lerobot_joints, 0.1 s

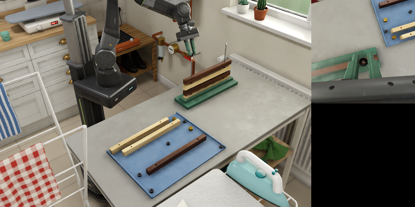R joints -42 21 96 -34 57 -92, 510 190 317, 44 -24 -87, -48 -88 0, 17. Torso joints 509. Base. Camera 1261 -1156 1146, -48 64 -60, 82 57 -4
{"j1.pos": -41.9, "j2.pos": 21.3, "j3.pos": 96.0, "j4.pos": -34.2, "j5.pos": 56.8, "j6.pos": -91.7, "grip.pos": 15, "t1.pos": 508.9, "forward.pos": 0.0, "left.pos": 0.0, "turn_left.pos": 0.0}

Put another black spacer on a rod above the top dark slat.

{"j1.pos": -41.7, "j2.pos": 21.7, "j3.pos": 96.3, "j4.pos": -34.5, "j5.pos": 56.2, "j6.pos": -91.3, "grip.pos": 0, "t1.pos": 508.9, "forward.pos": -0.2, "left.pos": 0.3, "turn_left.pos": 0.0}
